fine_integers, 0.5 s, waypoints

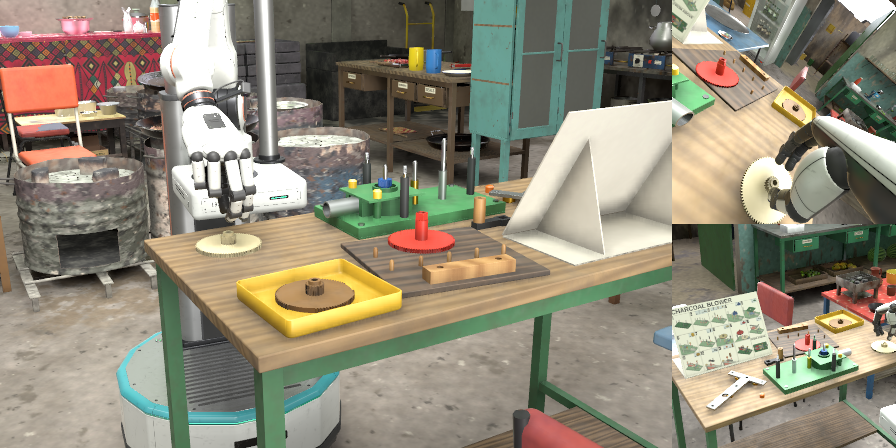R 586 -109 52, -1 0 -100, 99 14 -1, 39, tips 21 36 176, 34 97 178, 9 97 177, -14 58 93, -30 56 84. Base. Camera 1936 -417 440, -89 34 -29, 36 93 -1
58554,-10887,5196,-20495,-23687,132,3901,2145,3645,17642,3378,9667,17824,869,9684,17736,-1402,5751,9341,-3014,5553,8419,0,0,0

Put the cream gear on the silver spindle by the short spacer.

58820,-11361,4268,-20501,-23683,128,3951,2075,3645,17646,3383,9717,17824,866,9690,17733,-1412,5755,9276,-2973,5560,8424,2,-12,-3
